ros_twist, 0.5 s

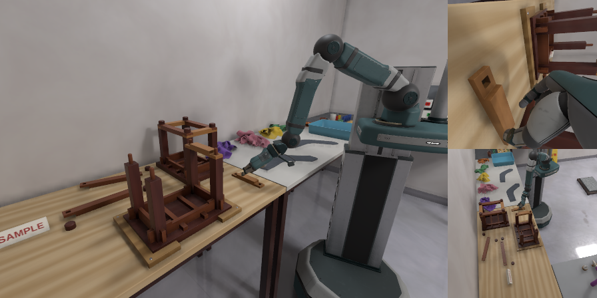R 264 -528 845, -28 -61 -74, 90 -43 0, 27, tips 15 18 125, 15 76 126, 6 43 74. Base. Camera 1114 -250 1267, -85 -40 -33, -42 91 0

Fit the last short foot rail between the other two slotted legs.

twist: {linear: {x: 0.000, y: -0.001, z: -0.045}, angular: {x: 0.01, y: 0.01, z: 0.00}}
gripper: {position: 0.026}
thumb: {thumb_x: 0.000, thumb_y: 0.000, thumb_z: 0.000}
index: {index_x: 0.000, index_y: 0.000, index_z: 0.000}
middle: {middle_x: 0.000, middle_y: 0.000, middle_z: 0.000}
cmd_vel: {linear: {x: 0.000, y: 0.000}, angular: {z: 0.000}}
